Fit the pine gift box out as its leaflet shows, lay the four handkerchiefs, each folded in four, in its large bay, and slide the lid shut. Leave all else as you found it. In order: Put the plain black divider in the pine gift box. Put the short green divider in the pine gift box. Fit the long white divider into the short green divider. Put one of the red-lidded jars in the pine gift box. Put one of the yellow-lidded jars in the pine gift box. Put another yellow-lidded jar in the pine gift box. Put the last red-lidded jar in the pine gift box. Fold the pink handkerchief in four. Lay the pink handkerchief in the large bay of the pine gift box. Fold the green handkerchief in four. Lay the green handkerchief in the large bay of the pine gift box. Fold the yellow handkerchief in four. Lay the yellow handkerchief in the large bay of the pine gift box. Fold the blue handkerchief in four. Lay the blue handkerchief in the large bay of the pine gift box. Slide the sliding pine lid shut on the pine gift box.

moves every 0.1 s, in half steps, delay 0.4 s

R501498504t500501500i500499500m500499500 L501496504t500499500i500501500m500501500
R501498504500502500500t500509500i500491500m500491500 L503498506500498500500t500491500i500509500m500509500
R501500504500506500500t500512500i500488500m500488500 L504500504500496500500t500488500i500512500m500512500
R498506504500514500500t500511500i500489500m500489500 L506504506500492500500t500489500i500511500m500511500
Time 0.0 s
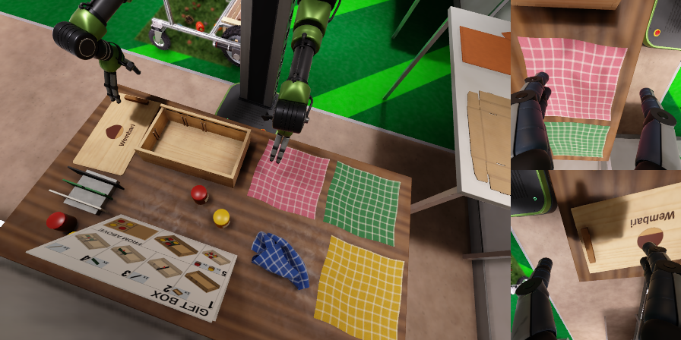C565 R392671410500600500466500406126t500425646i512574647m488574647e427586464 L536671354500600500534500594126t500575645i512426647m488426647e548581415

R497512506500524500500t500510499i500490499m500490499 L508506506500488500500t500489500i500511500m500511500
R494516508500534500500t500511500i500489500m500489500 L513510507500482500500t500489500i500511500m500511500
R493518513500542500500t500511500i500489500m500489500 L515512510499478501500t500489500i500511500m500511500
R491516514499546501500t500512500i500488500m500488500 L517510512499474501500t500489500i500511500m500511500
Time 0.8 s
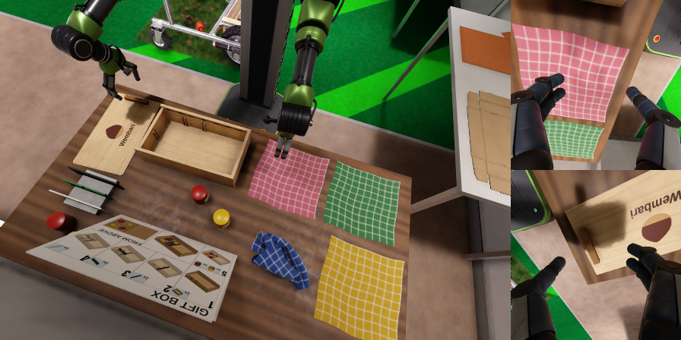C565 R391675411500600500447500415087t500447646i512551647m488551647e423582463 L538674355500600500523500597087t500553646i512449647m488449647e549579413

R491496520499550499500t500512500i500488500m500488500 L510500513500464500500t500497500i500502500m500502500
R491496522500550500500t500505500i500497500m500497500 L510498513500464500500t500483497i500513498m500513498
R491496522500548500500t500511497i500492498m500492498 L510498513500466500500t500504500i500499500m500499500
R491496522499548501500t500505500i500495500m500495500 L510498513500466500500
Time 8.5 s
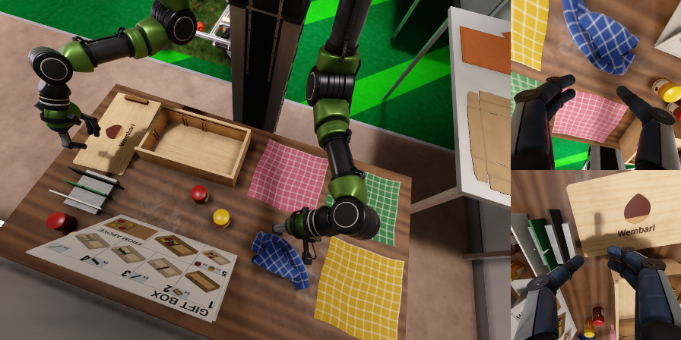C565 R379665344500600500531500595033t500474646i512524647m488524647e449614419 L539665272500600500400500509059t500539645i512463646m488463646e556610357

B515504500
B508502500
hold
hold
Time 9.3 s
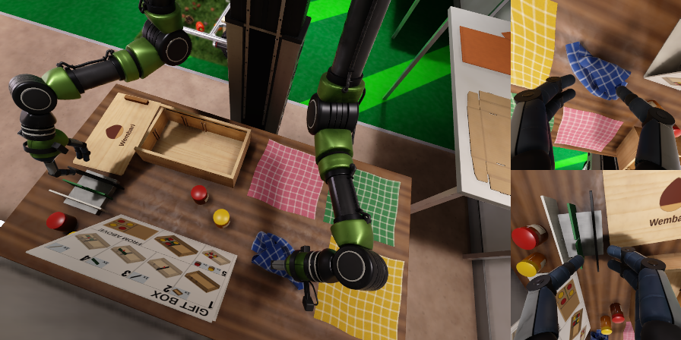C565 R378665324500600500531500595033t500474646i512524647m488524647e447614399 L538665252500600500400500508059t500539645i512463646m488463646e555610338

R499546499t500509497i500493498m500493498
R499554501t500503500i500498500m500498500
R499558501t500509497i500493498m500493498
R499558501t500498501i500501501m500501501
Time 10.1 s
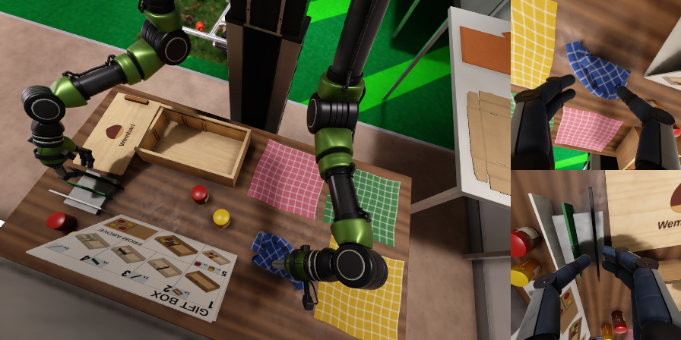C565 R377675324500600500531500595014t500485644i512516646m488516646e446614399 L538665253500600500400500508059t500539645i512463646m488463646e555610338

R501530501
R501526501
R501518501
R500512503
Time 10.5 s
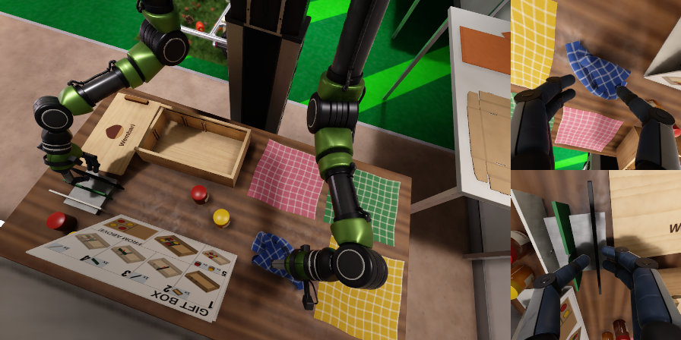C565 R377683324500600500531500595017t500483645i512516647m488516647e445614398 L538665253500600500400500508059t500539645i512463646m488463646e555610338

hold
R499502501
hold
hold
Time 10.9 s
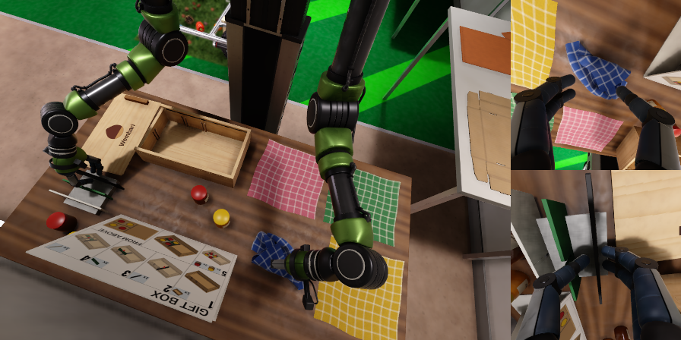C565 R377688324500600500531500595017t500482645i512516647m488516647e445614397 L538665253500600500400500508059t500539645i512463646m488463646e555610338

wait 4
R503498500
hold
hold
hold
Rt500503500i500496500m500496500
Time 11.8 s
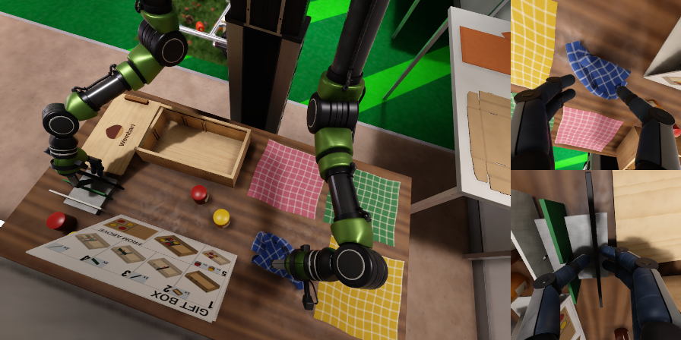C565 R376689324500600500531500595017t500482645i512516647m488516647e445614397 L538665253500600500400500508059t500539645i512463646m488463646e555610338

Rt500504500i500495500m500495500
R499500501t500504500i500495500m500495500
Rt500504501i500494500m500494500
Rt500504501i500495500m500495500
Rt500505500i500494500m500494500
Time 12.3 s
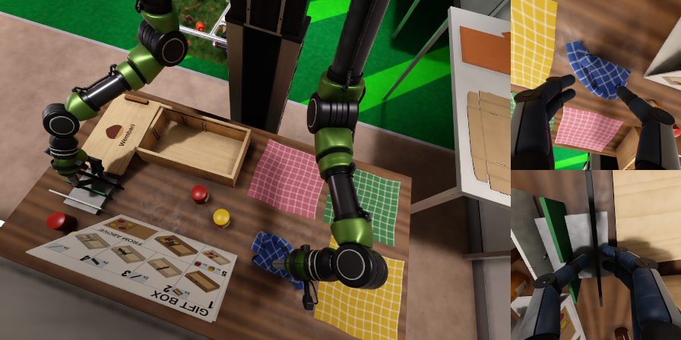C565 R377689324500600500531500595014t500484645i512515647m488515647e445614397 L538665253500600500400500508059t500539645i512463646m488463646e555610338

R501498501t500506500i500499500m500499500
Rt500505498i500496498m500496498
Rt500513494i500489495m500489495
Rt500520488i500482491m500482491
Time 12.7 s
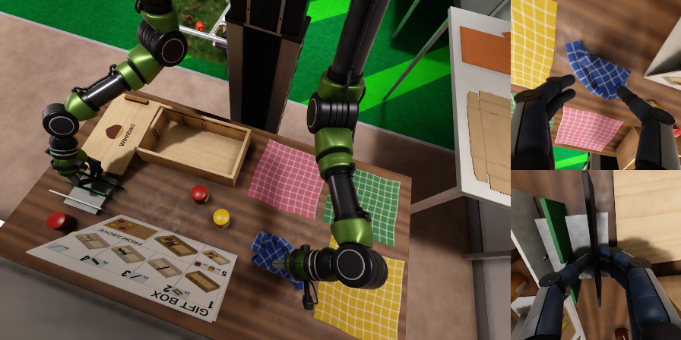C565 R377689324500600500531500595004t500489646i512510647m488510647e444614397 L538665253500600500400500508059t500539645i512463646m488463646e555610338

Rt500522487i500481490m500481490
Ri500480490m500480490
hold
Rm500481491
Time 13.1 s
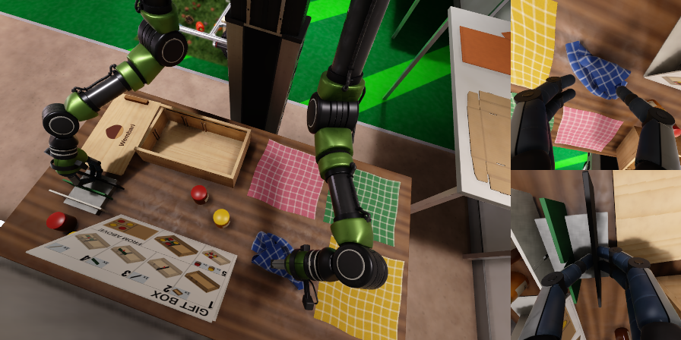C565 R377689323500600500531500595000t500491646i512509647m488509647e445614397 L538665253500600500400500508059t500539645i512463646m488463646e555610338

Ri500481491
hold
hold
R501494501
R501486501
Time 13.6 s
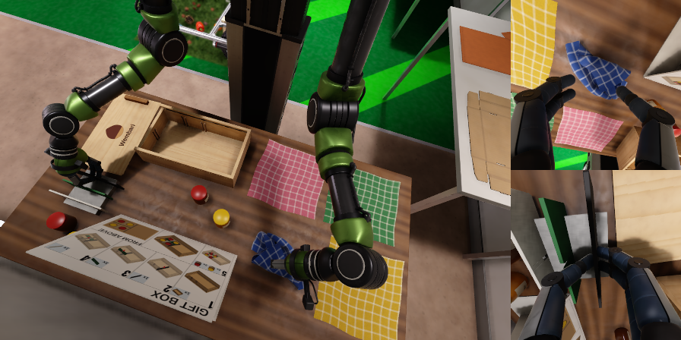C565 R377689324500600500531500595000t500492645i512508647m488508647e445614397 L538665253500600500400500508059t500539645i512463646m488463646e555610338

R500474503
R499462501
R500450503
R501442501
R507434504
R510426507
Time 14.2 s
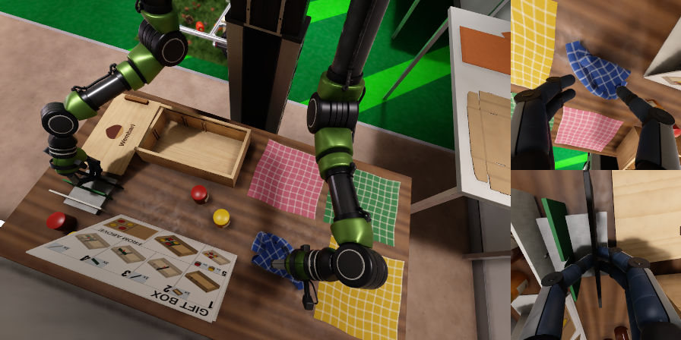C565 R377687324500600500531500595000t500492645i512508647m488508647e445614397 L538665253500600500400500508059t500539645i512463646m488463646e555610338

R517422509
R524422510
R536434512499488499500t500519489i500480490m500480490
R549452514499476499500
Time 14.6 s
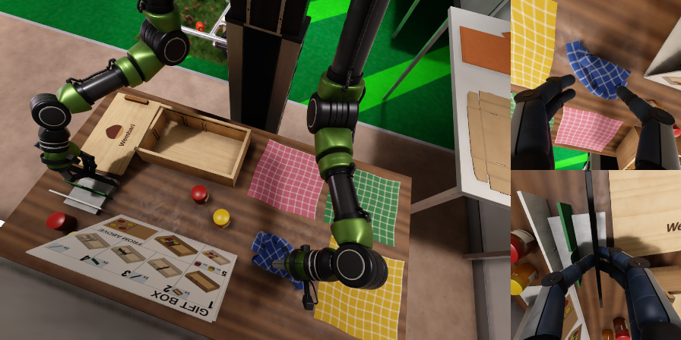C565 R377678324500600500531500595000t500493644i512508647m488508647e446614398 L538665253500600500400500508059t500539645i512463646m488463646e555610338

R562472513500464500500
R570486513500458500500
R575494515500454500500
R575498515500454500500
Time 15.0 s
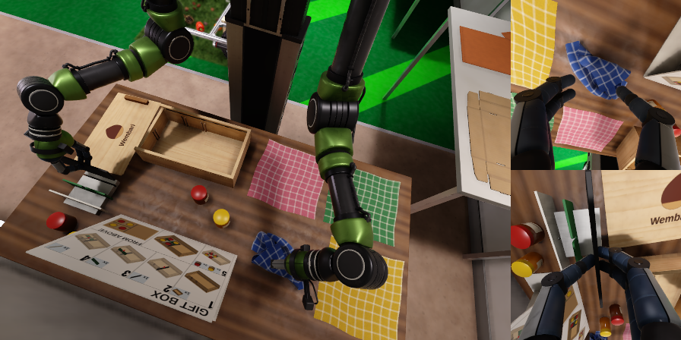C565 R380666325500600500530500595000t500492644i512508647m488508647e449614401 L538665253500600500400500508059t500539645i512463646m488463646e555610338

R576498513500454500500
R577498515500454497500
R576498513500452497500
R577498515500452497500
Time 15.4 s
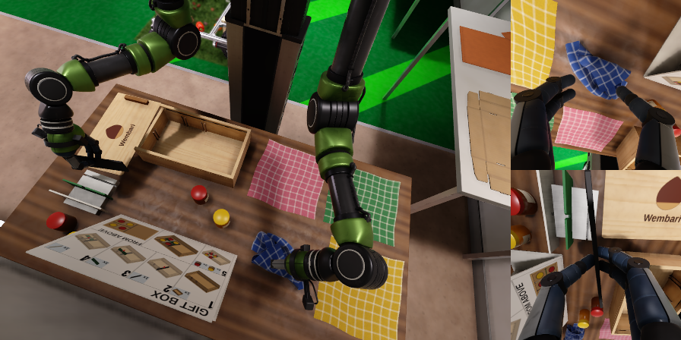C565 R391663327499600500508500600000t500492644i512508647m488508647e454614406 L538665253500600500400500508059t500539645i512463646m488463646e555610338

R576498513500452500500
R576498513500454500500
R578500512499454499500
R578500512499454499500
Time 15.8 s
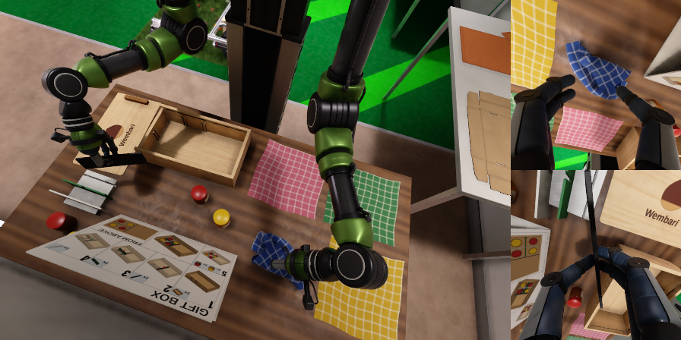C565 R404662329500600500482500598000t500492644i512508647m488508647e458614411 L538665253500600500400500508059t500539645i512463646m488463646e555610338

R578500509499454499500
R579500508501452499500
R579502505501452499500
R581502503501452499500
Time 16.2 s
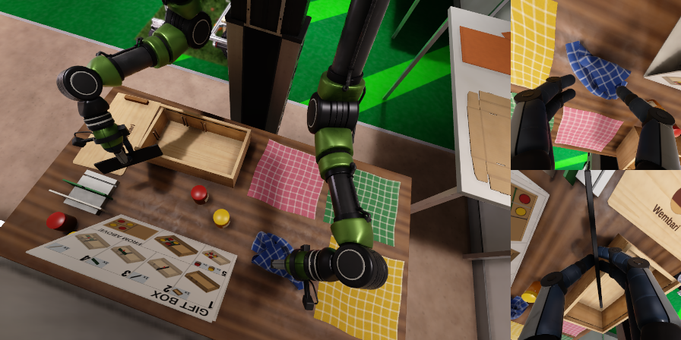C565 R417662331499600500456500590000t500492644i512508647m488508647e460613416 L538665253500600500400500508059t500539645i512463646m488463646e555610338

R582502502499454499500
R583502501499454499500
R583504501499454499500
R582504499500454500500
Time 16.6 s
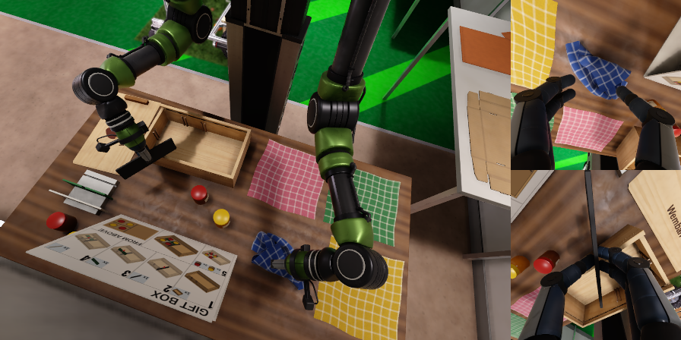C565 R430663331499600500433500574000t500492644i512508647m488508647e460612420 L538665253500600500400500508059t500539645i512463646m488463646e555610338

R581504498500454500500
R582504496501452499500
R584504498500452497500
R582502499500454497500
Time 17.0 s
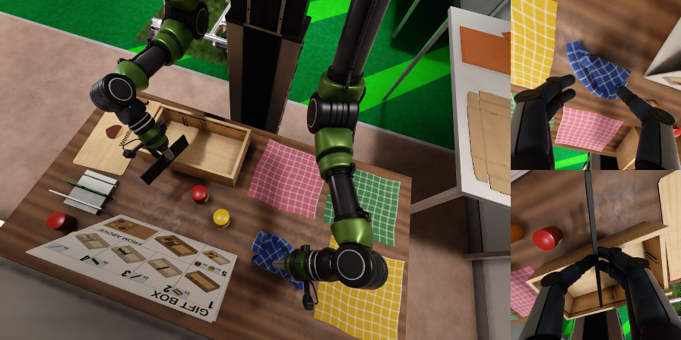C565 R443663331499600499416500554000t500492644i512508647m488508647e458612422 L538665253500600500400500508059t500539645i512463646m488463646e555610338

R576502499499458499500t500519491i500480490
R565502499499462499500
R550502500500472500500
R534500501501480499500
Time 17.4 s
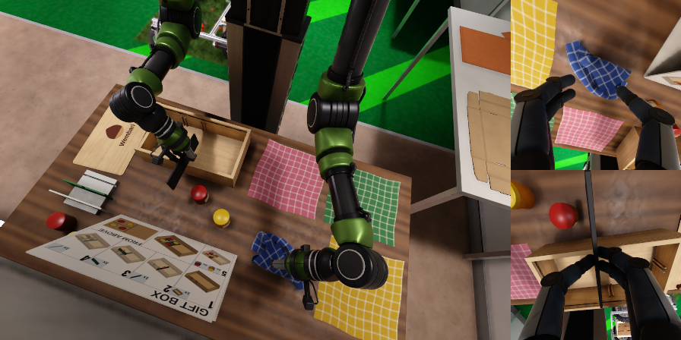C565 R457664330499600500404499529000t500492644i512508647m488508647e454613421 L538665253500600500400500508059t500539645i512463646m488463646e555610338

R520500500
hold
hold
R500498503499500499500
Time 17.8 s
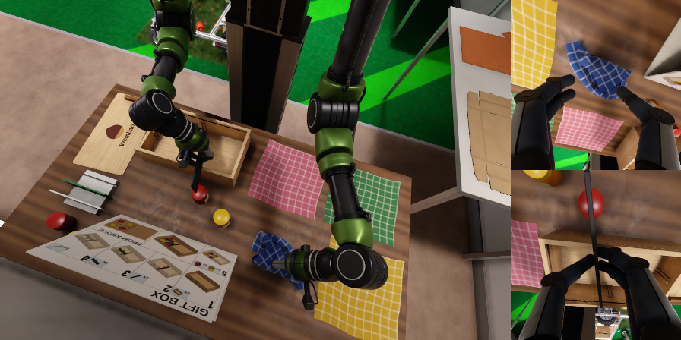C565 R468665330499600499400499507000t500492645i512508647m488508647e451613418 L538665253500600500400500508059t500539645i512463646m488463646e555610338

hold
hold
B499500495
B493499482
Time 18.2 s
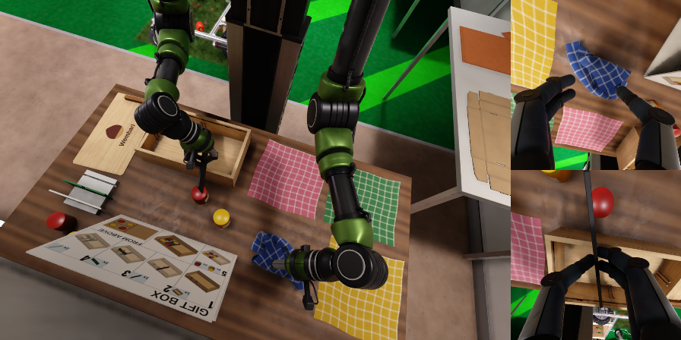C565 R471665330500600500400500503000t500492645i512508647m488508647e450613417 L538665253500600500400500508059t500539645i512463646m488463646e555610338

B485498465
B478498450
B475498441
B474498440
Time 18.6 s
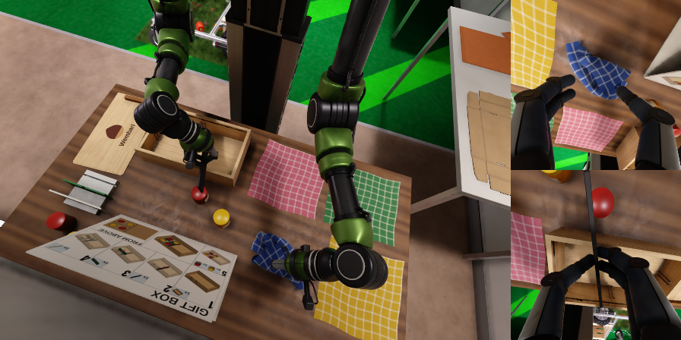C565 R471665330500600499400500503000t500492645i512508647m488508647e450613417 L538665253500600500400500509059t500539645i512463646m488463646e555610338

B477498446
B483498458
B491499476
hold
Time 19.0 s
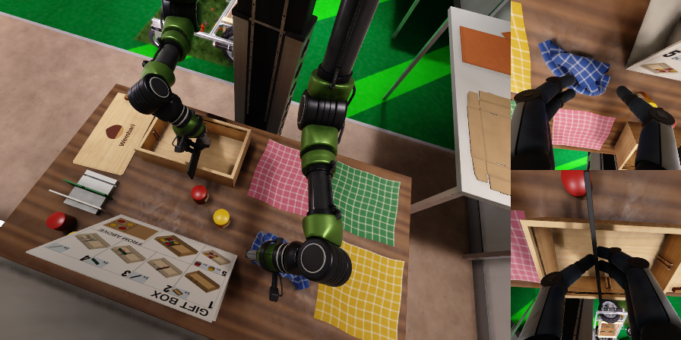C565 R463665344500600499401500517000t500492645i512508647m488508647e455613434 L519665258500600500403500522059t500539645i512463646m488463646e548610340

hold
hold
hold
hold
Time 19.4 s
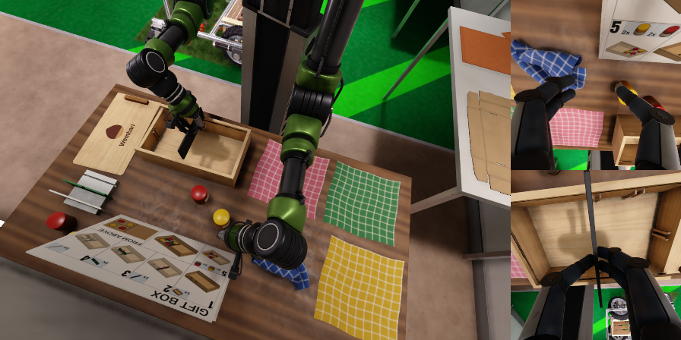C565 R458664359500600499404501529000t500492645i512508647m488508647e461613447 L503664266500600500406500534059t500539645i512463646m488463646e541610343

hold
hold
hold
hold
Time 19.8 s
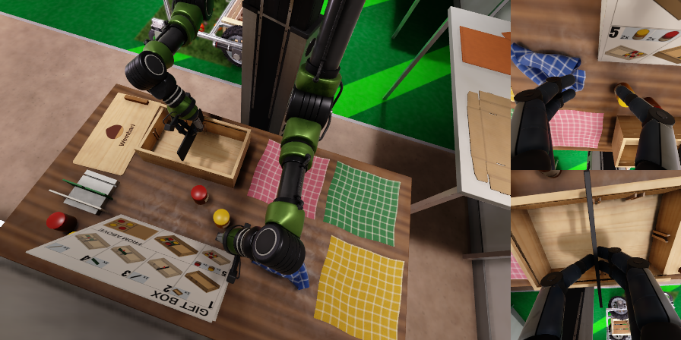C565 R458665357500600499404500529000t500492645i512508647m488508647e461613447 L503665265500600500406500534059t500539645i512463646m488463646e541610343

R500500503
R500502506500500503500
R497504508503500506500
R496506510503498509500
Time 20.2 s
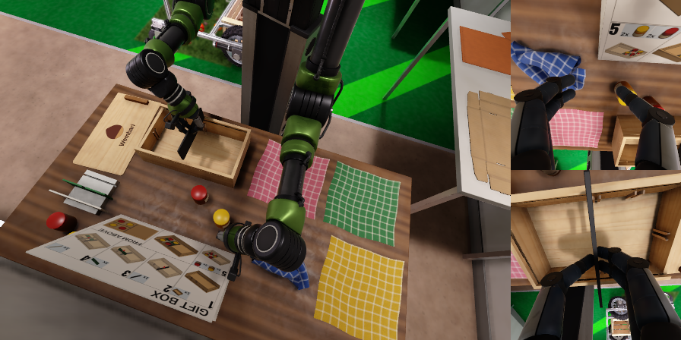C565 R458665358500600499404500529000t500492645i512508647m488508647e461613447 L503665266500600500406500534059t500539645i512463646m488463646e541610343

R496508510504498510500
R494510508504498510500
R496508507503500509500
R496506507503500506500
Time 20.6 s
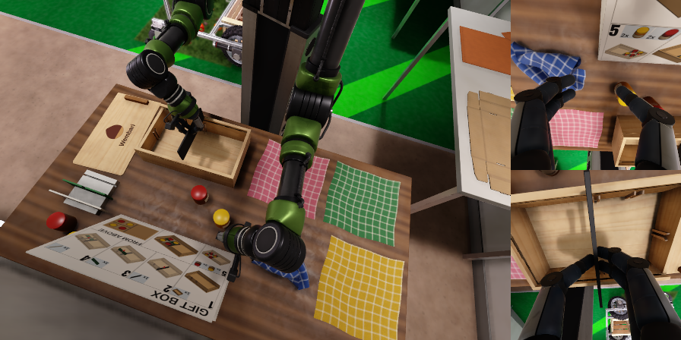C565 R458665358499600500404499529000t500492645i512508647m488508647e461613447 L503665265500600500406500534059t500539645i512463646m488463646e541610343

R500502506501500504500
hold
hold
hold
